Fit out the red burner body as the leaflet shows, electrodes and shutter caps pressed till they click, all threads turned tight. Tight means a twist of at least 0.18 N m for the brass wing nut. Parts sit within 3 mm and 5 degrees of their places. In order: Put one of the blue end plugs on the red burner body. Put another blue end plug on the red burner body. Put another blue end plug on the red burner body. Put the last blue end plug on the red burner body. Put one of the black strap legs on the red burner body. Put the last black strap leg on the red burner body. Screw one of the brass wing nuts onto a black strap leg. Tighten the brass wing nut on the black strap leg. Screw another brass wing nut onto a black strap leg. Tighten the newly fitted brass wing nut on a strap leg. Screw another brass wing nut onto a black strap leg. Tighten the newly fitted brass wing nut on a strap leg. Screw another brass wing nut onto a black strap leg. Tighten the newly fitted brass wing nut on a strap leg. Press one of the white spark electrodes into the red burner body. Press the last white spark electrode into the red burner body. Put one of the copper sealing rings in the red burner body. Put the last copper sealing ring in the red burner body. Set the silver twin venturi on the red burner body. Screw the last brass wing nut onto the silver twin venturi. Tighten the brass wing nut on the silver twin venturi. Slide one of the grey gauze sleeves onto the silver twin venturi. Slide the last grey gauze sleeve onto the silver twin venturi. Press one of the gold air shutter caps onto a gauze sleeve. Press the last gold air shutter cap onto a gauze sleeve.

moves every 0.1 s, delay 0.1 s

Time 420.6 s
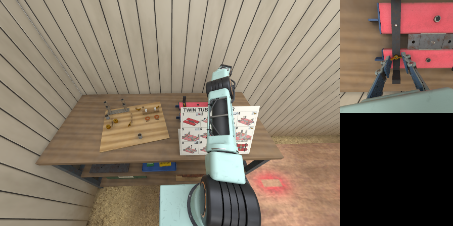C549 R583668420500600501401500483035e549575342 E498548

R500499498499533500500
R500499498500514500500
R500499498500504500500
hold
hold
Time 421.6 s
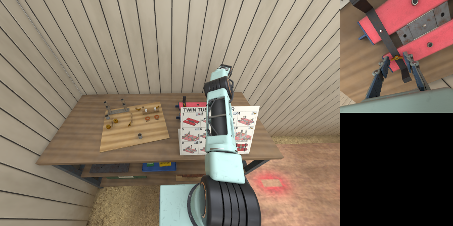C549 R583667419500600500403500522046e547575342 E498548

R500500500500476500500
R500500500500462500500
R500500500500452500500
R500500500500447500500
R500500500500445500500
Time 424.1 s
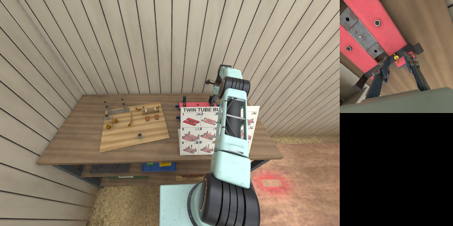C549 R583668420500600500528500596046e559572339 E498548

R500500500500497500460
R500500500500500500460
R500500500500500500460
R500500500500500500463
hold
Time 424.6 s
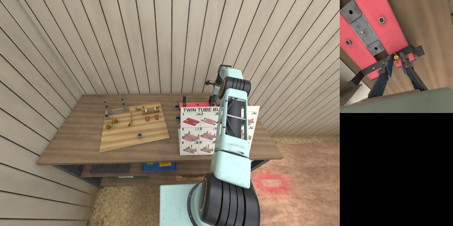C549 R583668420500600500522500598018e560572338 E498548

hold
hold
hold
R500500500500509500500
R500500500500524500500
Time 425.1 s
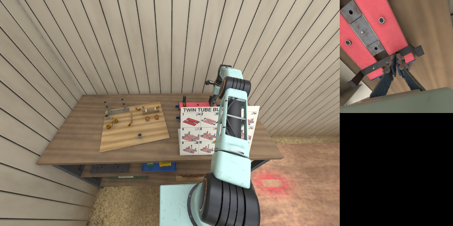C549 R583667420500600500524500597003e560572338 E498548

R500500500500538500500
R500500500500548500500
R500500500500553500500
R500500500500555500500
R500500500500554500500
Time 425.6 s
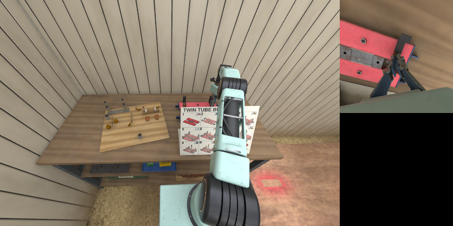C549 R583667419500600500587500549003e558572339 E498548

R500500500500554500500
R500500500500554500500
R500500500500554500500
R501500500500554500500
R501500500500554500500
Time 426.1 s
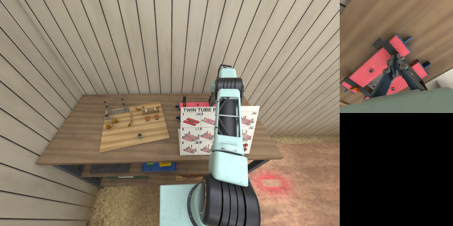C549 R583668419500600500581500441003e554573340 E498548

R501500500500554500500
R501500500500555500500
R501500500500555500500
R501500500500554500500
R501500500500554500500
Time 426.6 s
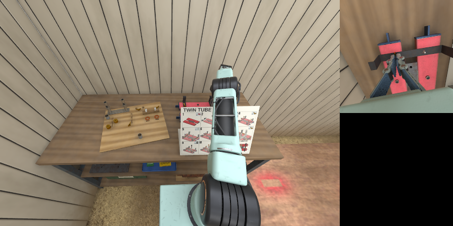C549 R583668420499600500501500400003e552573341 E498548

R501500499499554500500
R501500499499554500500
R501500499500554499500e491503503
R501500499500554499500
R501500499500555500500
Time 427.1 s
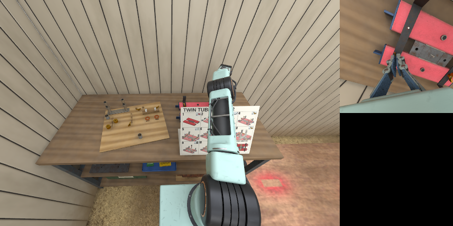C549 R583667420500600501410500457003e549575342 E498548

R501500499500551500500
R501500499499544500500
R500499499499531500500
R500499499500514499500
R500499499499504499500
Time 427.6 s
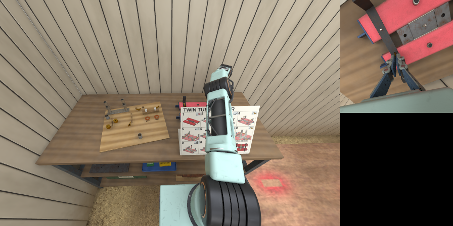C549 R583667420500600501402499522003e548576342 E498548

hold
hold
hold
R500499499500500500540
hold
R500500499
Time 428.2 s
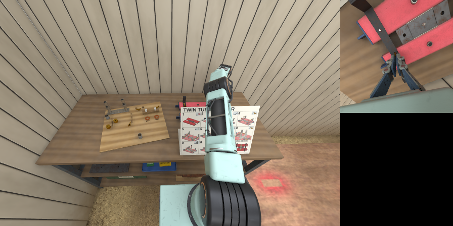C549 R583667420500600500403500523010e547575342 E498548

hold
hold
hold
R500500500500491500500
R500500500500476500500
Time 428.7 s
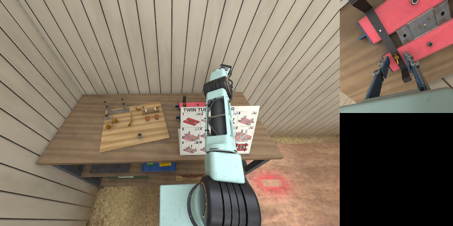C549 R583667419500600500402500521046e547575342 E498548

R500500500500462500500
R500500500500452500500
R500500500500447500500
R500500500500446500500
R499500500499446500500
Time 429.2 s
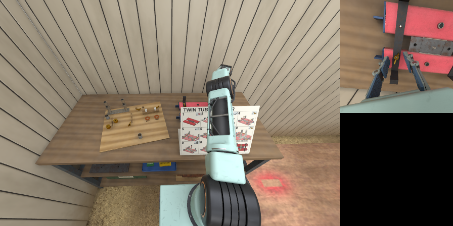C549 R583667419500600501413500452046e549574342 E498548

R500499500499446500500
R500500500500445501500
R500500500500446501500
R500500500500447500500
R500500500500446500500
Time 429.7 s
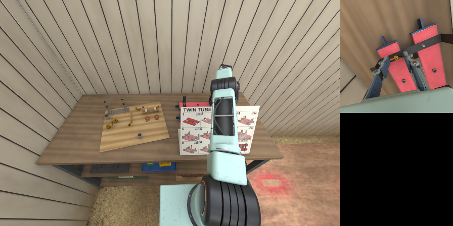C549 R583667420500600500507500400046e552573341 E498548

R500500500500446500500
R500500500500446500500
R500500500500446500500
R500500500500445500500
R500500500500446500500
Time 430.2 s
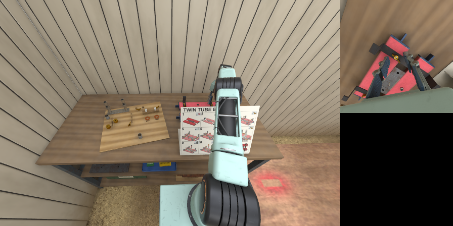C549 R583667420500600500589500455046e555572340 E498548

R500500500499446500500e502502499
R499500500499447500500
R499500500500446500500
R500500500500446500500
R501500499500446500500
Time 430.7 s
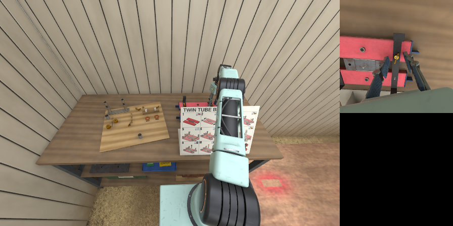C549 R583667420500600500584500554046e557572339 E498548

R500501500500450500500
R500500500500456500500
R500499500500469500500
R500499500500486500500
R500500500500497500460
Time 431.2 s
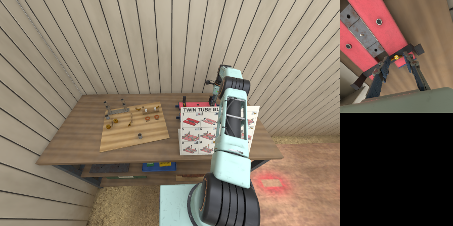C549 R583667419500600500526500597046e559572338 E498548

R500500500500500500460
R500500500500500500460
R500500501500500500461
hold
hold
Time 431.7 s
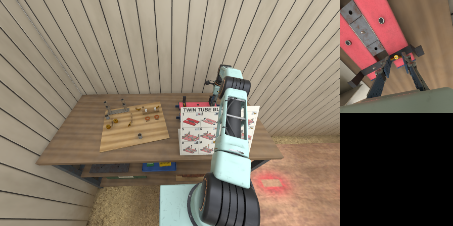C549 R583667420500600500522500597035e559572339 E498548

R500500500500509500500
R500500500500525500500
R500500500500539500500
R500500500500548500500
R500500500500553500500
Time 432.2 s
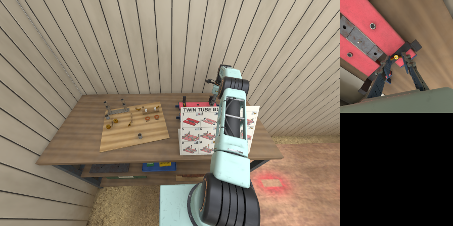C549 R583667420500600500554500584035e558572339 E498548

R500500500500555500500
R500500500500555500500
R500500500500555500500
R500500500500555500500
R500500500500555500500
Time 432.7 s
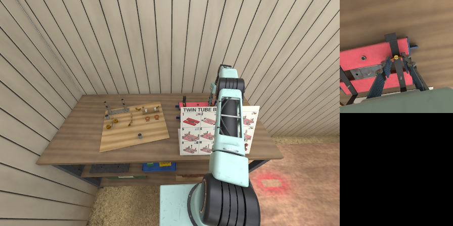C549 R583667419500600500599500487035e555573340 E498548

R500500500500554500500
R501500500500555500500
R501500500500554500500
R501500500500555500500
R501500500500555499500
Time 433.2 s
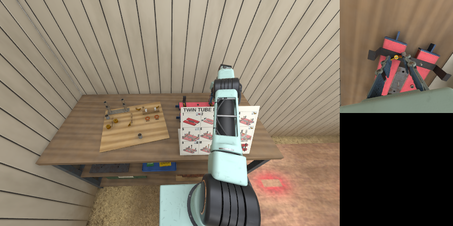C549 R583668420499600500548500412035e554574340 E498548

R501500500500554499500
R501500500500554499500
R501500499500555499500
R501500499500555499500
R501500499500554500500
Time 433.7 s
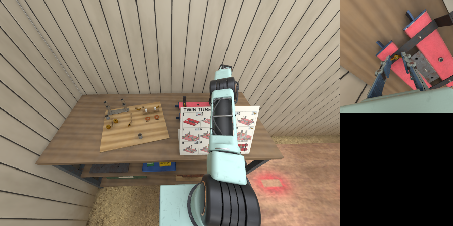C549 R583668420499600500448500415035e551574341 E498548

R501500499500552500500e492503502
R500499499500546499500
R500499499499532499500
R500500499499515500500
hold
